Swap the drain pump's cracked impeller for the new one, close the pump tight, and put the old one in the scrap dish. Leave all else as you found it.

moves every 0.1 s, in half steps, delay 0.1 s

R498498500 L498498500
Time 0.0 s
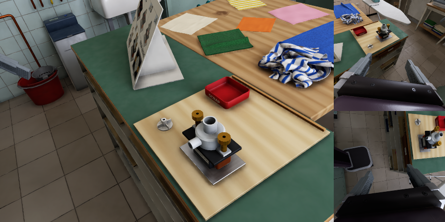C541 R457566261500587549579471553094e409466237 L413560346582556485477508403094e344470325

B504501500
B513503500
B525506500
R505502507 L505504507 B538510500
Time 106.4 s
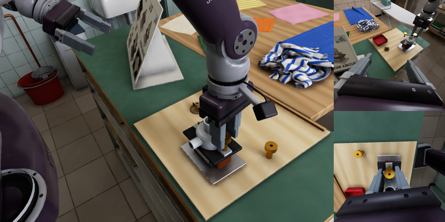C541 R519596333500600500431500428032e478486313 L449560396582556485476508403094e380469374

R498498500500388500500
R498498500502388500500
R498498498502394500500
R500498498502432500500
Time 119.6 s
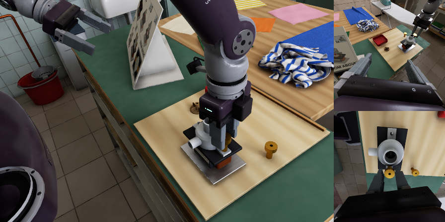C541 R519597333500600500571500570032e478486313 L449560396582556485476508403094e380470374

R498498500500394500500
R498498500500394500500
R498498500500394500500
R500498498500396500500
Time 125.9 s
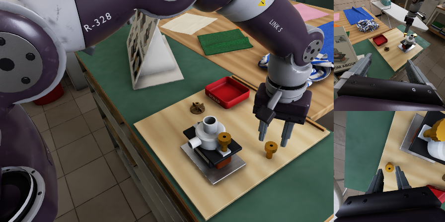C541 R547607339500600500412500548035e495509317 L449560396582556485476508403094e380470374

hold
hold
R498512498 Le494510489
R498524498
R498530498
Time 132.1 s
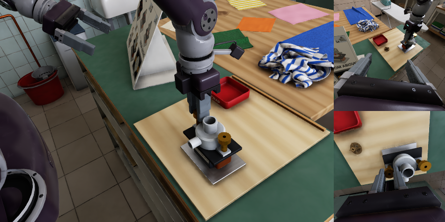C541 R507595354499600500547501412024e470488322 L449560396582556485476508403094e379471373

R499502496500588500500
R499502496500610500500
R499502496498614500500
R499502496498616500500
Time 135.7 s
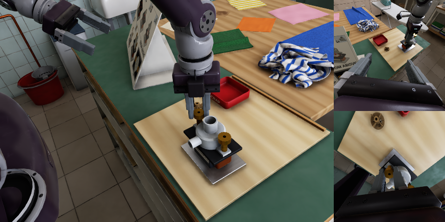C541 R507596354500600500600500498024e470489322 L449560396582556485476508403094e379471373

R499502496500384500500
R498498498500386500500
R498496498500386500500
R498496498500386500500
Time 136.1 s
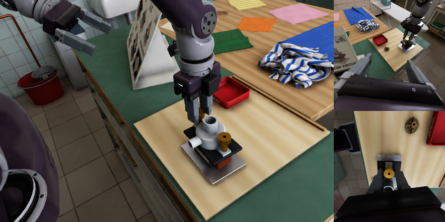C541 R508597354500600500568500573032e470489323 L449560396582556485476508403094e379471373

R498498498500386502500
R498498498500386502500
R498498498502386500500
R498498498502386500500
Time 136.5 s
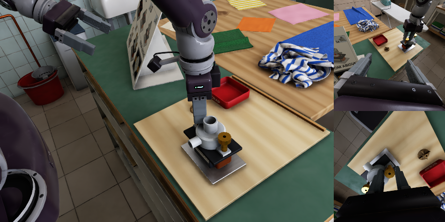C541 R508596354500600500501500600032e470489323 L449560396582556485476508403094e379471373

R500498498500386500500
R500498498500386500500
R498498498500386500500
R498498498500386500500
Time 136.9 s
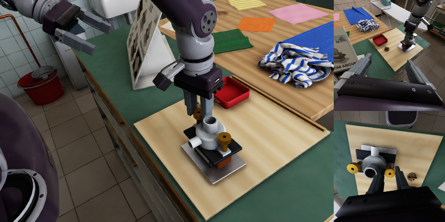C541 R508596354500600500420500560032e470489322 L449560396582556485476508403094e379471373

R498498498500386500500
R498500498500388500500
R498498498502386500500
R498498498502386502500
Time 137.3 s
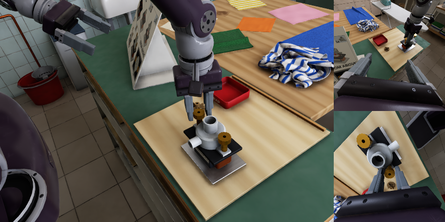C541 R507596354500600500400500491032e470489322 L449560396582556485476508403094e379471373

R498498498500386500500
R500498498500386500500
R500498498500386500500
R498498498502386500500
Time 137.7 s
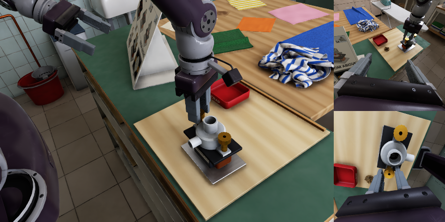C541 R507596354499600500449499414032e470489322 L449560396582556485476508403094e379471373

R498498500502386500500
R498498498502386500500
R498498498500394500500
R498498498500434500500
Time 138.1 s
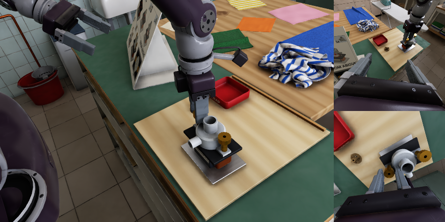C541 R507596354500600500529500404032e470489322 L449560396582556485476508403094e379471373

R500498500500476500500
hold
hold
R498498498502500500468
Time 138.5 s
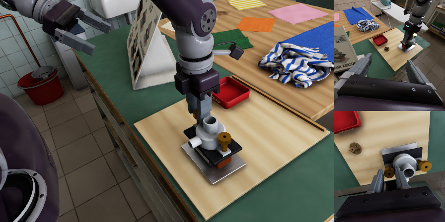C541 R507596354500600499547500412032e470489322 L449560396582556485476508403094e379471373

hold
R498500498500500500500
hold
R497500496500508500500
R497500496500546500500
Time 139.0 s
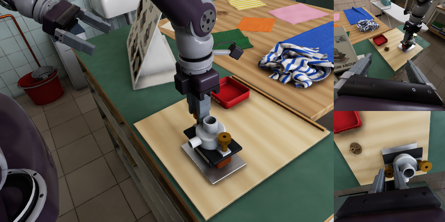C541 R507596354500600500548500412026e470489322 L449560396582556485476508403094e379471373

R497500496498588500500
R497500496498610500500
R497500496498614500500
R497500496498614500500
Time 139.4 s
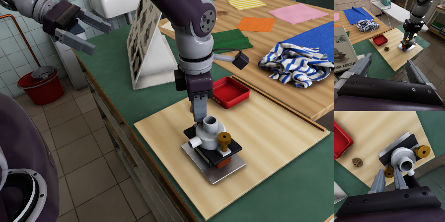C541 R507596354500600500496500400026e470489322 L449560396582556485476508403094e379471373

R498500498498614500500
R498500498498614500500
R498500498498614500500
R498500498498614502500
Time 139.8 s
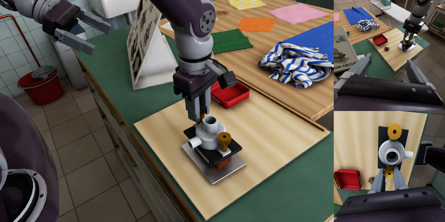C541 R507596354500600500423501436026e470489322 L449560396582556485476508403094e379471373

R498500498498614502500
R500500498498614500500
R500500498500614500500
R500500498500614500500
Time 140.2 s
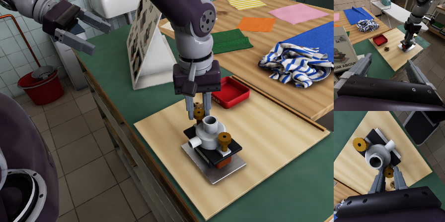C541 R507596354500600500401500514026e470489322 L449560396582556485476508403094e379471373

R500500498500614500500
R500500498500614500500
R500500498500614500500
R500500498500614500500
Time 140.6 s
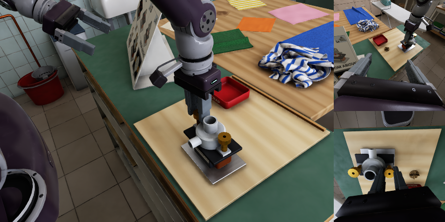C541 R507596354500600500436500577026e470489322 L449560396582556485476508403094e379471373

R500500498498614500500
R500500498498614500500e505496505 Le500502500
R500500498498614500500
R499500496498614500500
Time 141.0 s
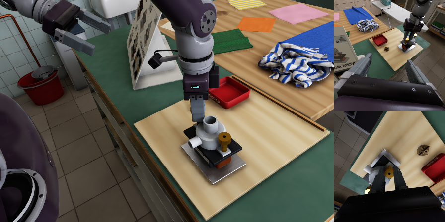C541 R507596354500600500524500597026e470489323 L449561396582556485476508403094e379471373

R499500496498614500500
R499500496498614500500
R499500496498614500500
R499500496498614500500
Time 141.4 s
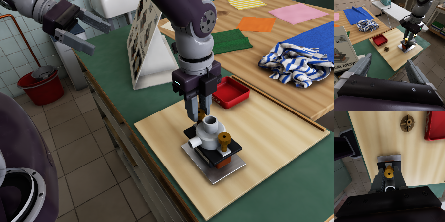C541 R507596354500600501588500547026e470488323 L449560396582556485476508403094e379471373

R499500496498614500500
R499500496498614500500
R499500496498606500500
R499500496498568500500
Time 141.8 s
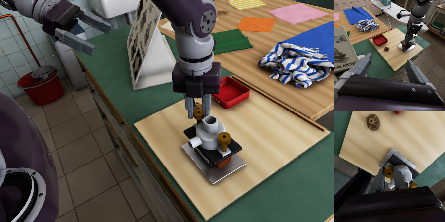C541 R507596354500600500594500466026e470489323 L449560396582556485476508403094e379471373

R499500496500526500500
hold
hold
R499500496500454500510
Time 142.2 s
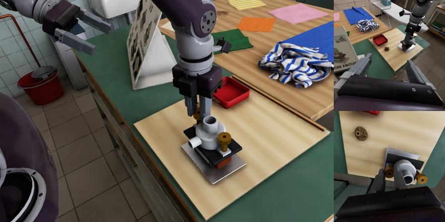C541 R507596354500600500579500439026e470489323 L449560396582556485476508403094e378471373

R499500496500406500506
R499500496500384500500
R498498500502384500500
R498498500502386500500
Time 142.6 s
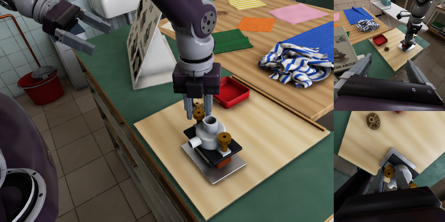C541 R507596354500600500599500488032e471489323 L449560396582556485476508403094e378471373

R498498500500386500500
R500498498500386500500
R500498498502386500500
R498498498502386502500
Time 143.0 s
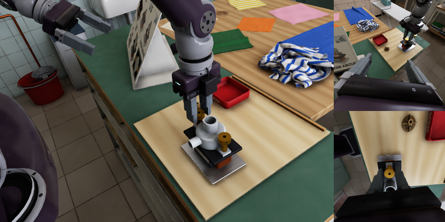C541 R507596354500600500581500558032e470489323 L449560396582556485476508403094e379471373

R498498498500386500500
R500498500500386500500
R500498500500388500500
R500498498500388500500
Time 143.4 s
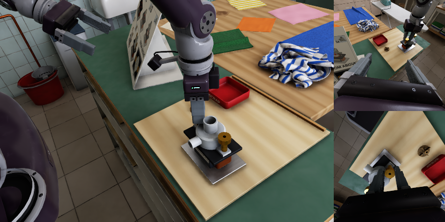C541 R507596354500600500511500599032e470489323 L449560396582556485476508403094e378471373

R498498498502386500500
R498498498502386502500
R498498498500386500500
R500498498500386500500
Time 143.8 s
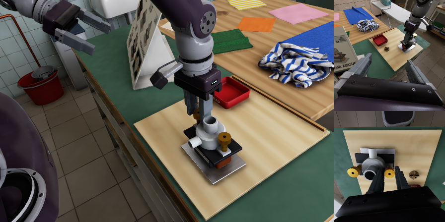C541 R507596354500600500427499568032e470489323 L449560396582556485476508403094e378471373

R498498498500386500500
R498498498500386500500
R498498498502386500500
R500498498502386500500
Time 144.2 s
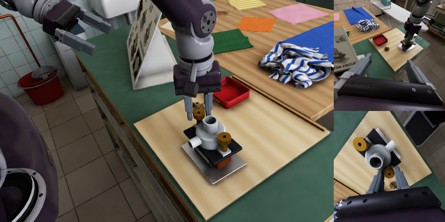C541 R507596354500600500400500491032e470489323 L449560396582556485476508403094e379471373

R500498498500386500500
R500498500500386500500
R498500500502386500500
R498500498502386500500
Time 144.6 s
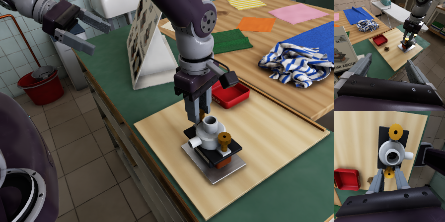C541 R508596354500600500440499420032e470489323 L449560396582556485476508403094e379471373

R497498496502386500500
R498498498500386500500
R498498498500394500500
R498498498500434500500
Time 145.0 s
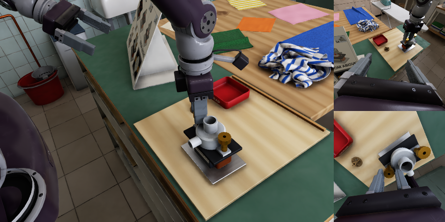C541 R507596354500600500509500400032e470489323 L449560396582556485476508403094e378471373

R500498498502476500500
hold
R498498498500500500500
hold
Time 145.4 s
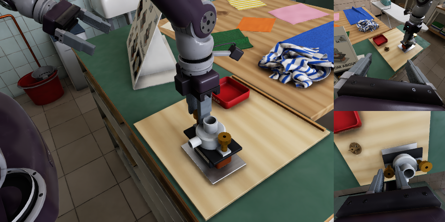C541 R507596354500600500548500412032e470489322 L449560396582556485476508403094e378471373

R498498500500500500468
hold
hold
hold
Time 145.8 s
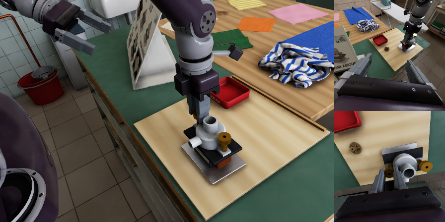C541 R507596354500600500548500412024e470489323 L449560396582556485476508403094e379471373

R500498498500508500500
R500498498500546500500
R500498498500588500500
R500498498500610500500
R500500498500614500500
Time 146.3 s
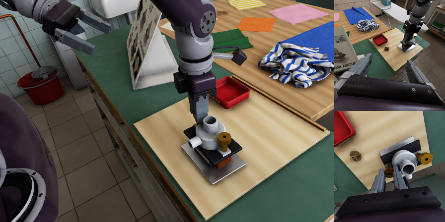C541 R507596354500600500517500401024e470489323 L449560396582556485476508403094e379471373

R500500498498614500500
R499500496498614500500
R499500496498614500500
R499500496498614500500
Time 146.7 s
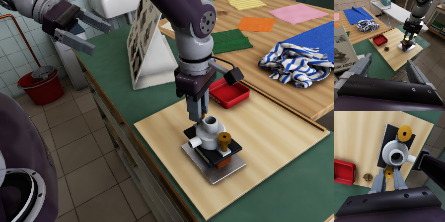C541 R507596354500600501438500421024e470489323 L449560396582556485476508403094e379471373

R499500496498614500500
R499500496498614500500
R499500496498614500500
R499500496498614502500
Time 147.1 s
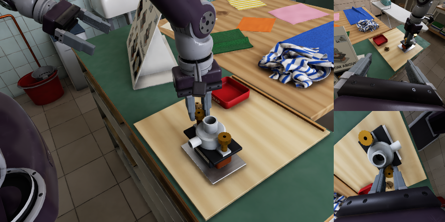C541 R507596354500600501400500494024e470489322 L449560396582556485476508403094e379471373

R499500496498614502500
R497500496498614502500
R497500496498614500500
R497500496498614500500
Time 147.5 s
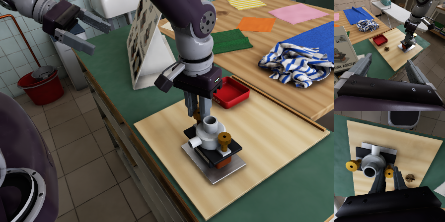C541 R507596354500600500428500570024e470489323 L449560396582556485476508403094e379471373

R497500496498614500500
R497500496498614500500
R497500496498614500500
R497500496498614500500
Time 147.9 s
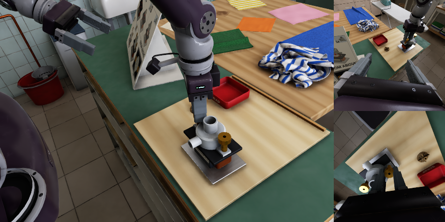C541 R507596354500600500504500600024e470489322 L449560396582556485476508403094e379471373

R497500496498614502500
R498500498498614502500
R498500498498614500500
R498500498498614500500
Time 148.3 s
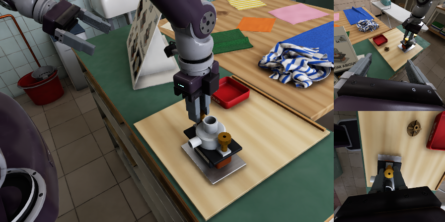C541 R507597354500600500577500564024e470489322 L449560396582556485476508403094e379471373

R498500498498614500500
R498500498498614500500
R500500498498614500500
R500500498500606500500
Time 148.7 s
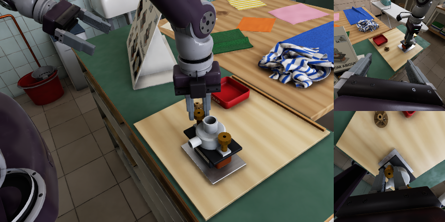C541 R507597354500600500599500486024e470489323 L449560396582556485476508403094e379471373

R500500498500568500500
hold
hold
hold
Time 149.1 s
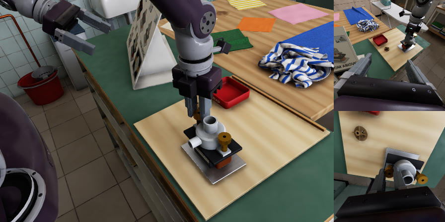C541 R507597354500600500579500439024e470489323 L449560396582556485476508403094e379471373

R500500498500456500510
R500500498500414500508
R500500498500394500500
R498498498502392500500
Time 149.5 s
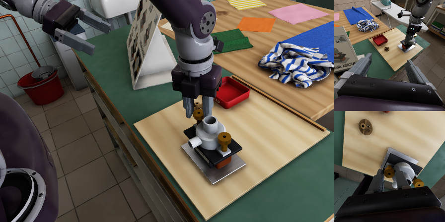C541 R507597354500600500594500465032e470489323 L449560396582556485476508403094e379471373

R498496498502394500500
R498496498500394500500
R500498498500394500500
R500498500500394502500
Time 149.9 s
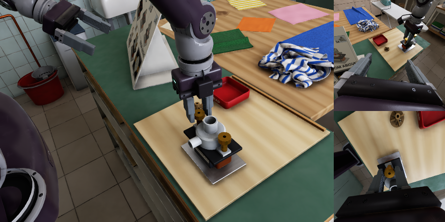C541 R507597354500600500591500541032e470489322 L449560396582556485476508403094e378471373

R500498500500396502500
R498498498502396500500
R498498498502394500500
R498498498500394500500
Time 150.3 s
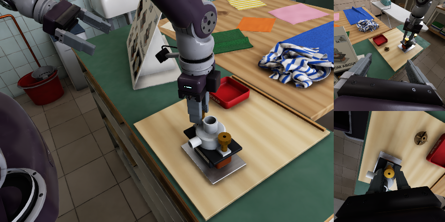C541 R507597354500600500536500593032e470489323 L449560396582556485476508403094e379471373

R498498498500394500500
R500498498500394500500
R500498498500394500500
R498498498500402500500
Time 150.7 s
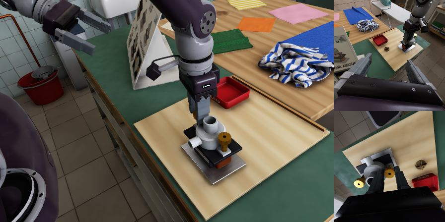C541 R507596354500600500460500592032e470489323 L449560396582556485476508403094e379471373

R498498498500438500500
hold
hold
R498498498500500500500
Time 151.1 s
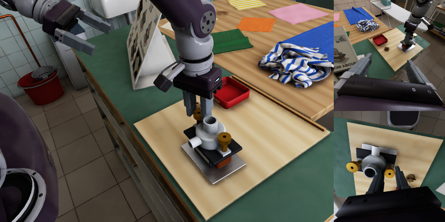C541 R507596354500600500423500564032e470489323 L449560396582556485476508403094e378471373

hold
hold
R500498498502500500468
hold
hold
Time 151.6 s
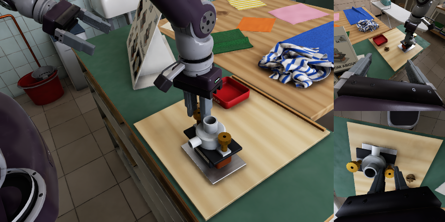C541 R507596354500600500423500563025e470489322 L449560396582556485476508403094e378471373

R500500498
R500500498500508500500
R500500498498546500500
R500500498498588500500
R500500498500608500500
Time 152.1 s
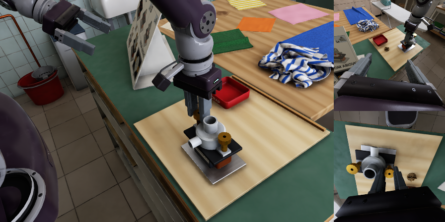C541 R507596354500600500427500568025e470489323 L449560396582556485476508403094e379471373

R500500498500614500500
R500500498500614500500
R500500498498612498500
R500500498498612498500
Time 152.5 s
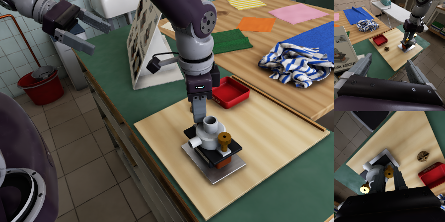C541 R507596354499600500507500600025e470489322 L449560396582556485476508403094e379471373

R499500496500612500500
R499500496500614500500
R499500496500614500500
R499500496498612500500
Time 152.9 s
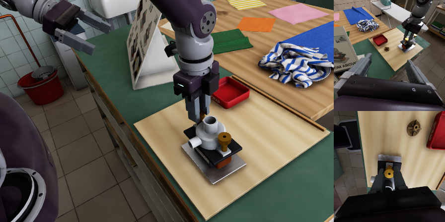C541 R507596354500600500578500563025e470489322 L449560396582556485476508403094e379471373

R498500498498612500500
R498500498498614500500
R498500498498606500500
R500500498500568500500
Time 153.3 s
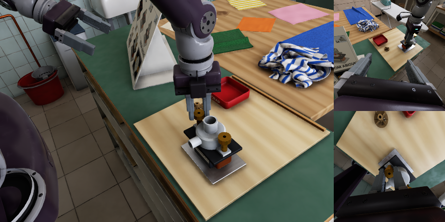C541 R507596354500600500599500486024e470489323 L449560396582556485476508403094e379471373

R500500498500530500500
hold
hold
R500500498500502500510
